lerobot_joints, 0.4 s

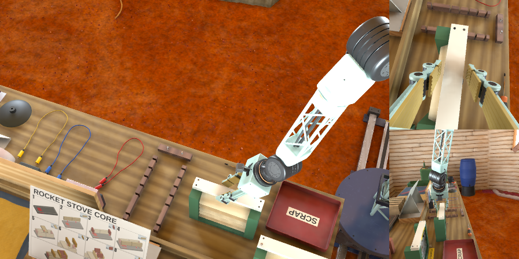R joints -46 54 107 80 -21 -37, 716 542 226, 50 2 -86, 1 -100 -1, 56. Torso joints 334. Base. Camera 539 1312 1822, 20 -51 -84, -93 -36 0
{"j1.pos": -46.2, "j2.pos": 53.8, "j3.pos": 107.5, "j4.pos": 79.6, "j5.pos": -21.1, "j6.pos": -37.1, "grip.pos": 32, "t1.pos": 334.0, "forward.pos": 0.0, "left.pos": 0.0, "turn_left.pos": 0.0}

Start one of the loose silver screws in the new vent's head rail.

{"j1.pos": -44.8, "j2.pos": 51.4, "j3.pos": 108.1, "j4.pos": 82.5, "j5.pos": -19.2, "j6.pos": -42.8, "grip.pos": 12, "t1.pos": 334.1, "forward.pos": 0.0, "left.pos": 0.1, "turn_left.pos": 0.0}
